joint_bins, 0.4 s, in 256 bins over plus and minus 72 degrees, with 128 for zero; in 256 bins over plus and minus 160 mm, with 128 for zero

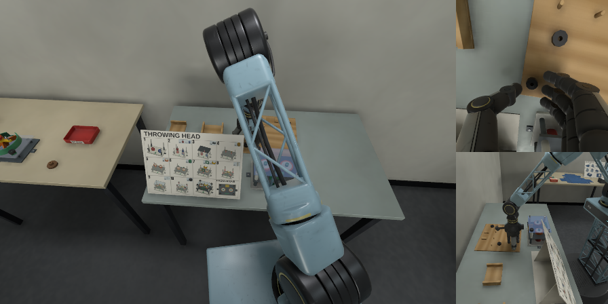R joints -20 50 -27 101 35 38 70, 734 7 873, -1 0 -100, -12 -99 0, 38, tips 0 -32 176, 30 30 178, 0 30 178, -30 29 178. Torso joints 569. Base. Camera 15 194 1714, 61 -8 -79, -12 -99 0

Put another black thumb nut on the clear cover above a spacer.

128 129 128 128 128 128 128 64 128 128 128 128 128 128 128 128 128 128 128 128 128 128 128 128
